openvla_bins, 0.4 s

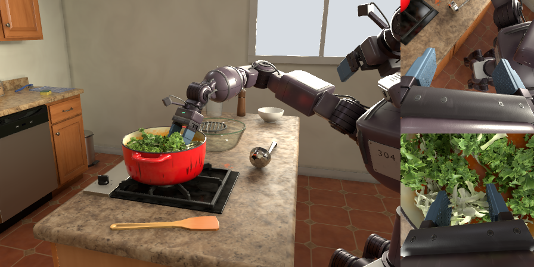R -73 17 1142, -40 91 -9, -66 -22 72, 58. L 382 -148 776, -12 33 93, 97 -14 18, 94. Camera 1436, 0 -95 -30

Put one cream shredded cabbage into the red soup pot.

127 142 131 128 128 128 216 128 128 128 128 128 128 255
